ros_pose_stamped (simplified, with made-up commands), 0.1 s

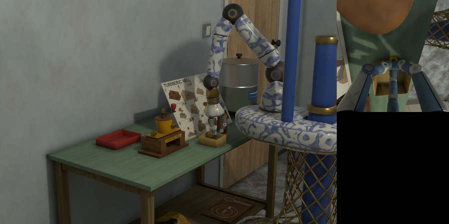R 298 127 39, -12 -6 -99, -90 42 8, 0, tips 0 -9 145, 5 2 143, -8 6 146. Base. Camera -855 2074 750, 57 -78 -26, -80 -60 0
pose: {position: {x: 0.2976, y: 0.1271, z: 0.0395}, orientation: {x: 0.538, y: -0.840, z: -0.005, w: 0.067}}
gripper: {position: 0.0004}
thumb: {thumb_x: 0.0000, thumb_y: -0.0086, thumb_z: 0.1455}
index: {index_x: 0.0055, index_y: 0.0021, index_z: 0.1435}
middle: {middle_x: -0.0084, middle_y: 0.0057, middle_z: 0.1462}
base: {forward: 0.0000, left: 0.0000, turn_left: 0.000}

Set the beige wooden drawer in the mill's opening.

pose: {position: {x: 0.2983, y: 0.1289, z: 0.0519}, orientation: {x: 0.531, y: -0.845, z: -0.006, w: 0.067}}
gripper: {position: 0.0154}
thumb: {thumb_x: 0.0000, thumb_y: 0.0099, thumb_z: 0.1340}
index: {index_x: -0.0150, index_y: -0.0089, index_z: 0.1280}
middle: {middle_x: 0.0165, middle_y: -0.0094, middle_z: 0.1267}
